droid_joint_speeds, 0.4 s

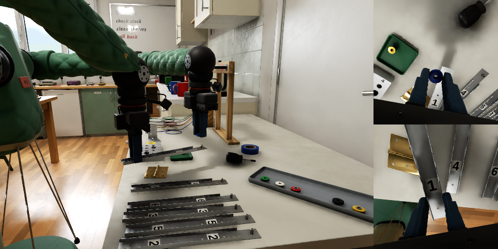R joints -5 119 -15 133 99 -56 30, 487 -503 77, 0 -1 -100, 14 -99 1, 24. L joints 91 -17 -90 65 -89 89 -85, 690 -450 107, 0 0 -100, 22 -98 0, 21. Torso joints 565. Camera 414 -1086 294, 33 91 -23, 94 -35 -1

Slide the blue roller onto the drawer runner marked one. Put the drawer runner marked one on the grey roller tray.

[-0.04, 0.01, 0.09, 0.03, 0.03, -0.02, -0.09, 1.00, 0.00, 0.04, 0.00, 0.04, 0.00, 0.00, 0.00, 0.82, -0.002]
